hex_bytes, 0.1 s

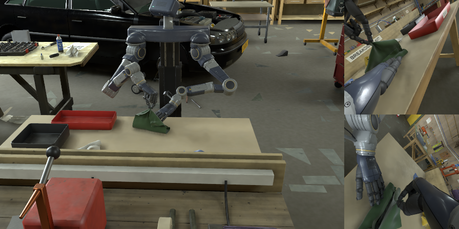R -131 784 1778, -7 97 -22, 96 0 -29, 0, tips 15 40 123, 16 54 124, 7 45 63, -11 43 56, -22 42 51. L -80 944 1873, -25 96 -15, 62 28 73, 30, tips 55 -104 75, 27 -143 97, 4 -154 101, -18 -145 97, -39 -123 85. Base. Camera 1744, 0 43 90, 100 1 0

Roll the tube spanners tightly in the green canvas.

80480780B800800800FFF8008008008008008008008008008008008008008008007F27F57FA800800800AEE800800800800800800800800800800800800800800800800800800
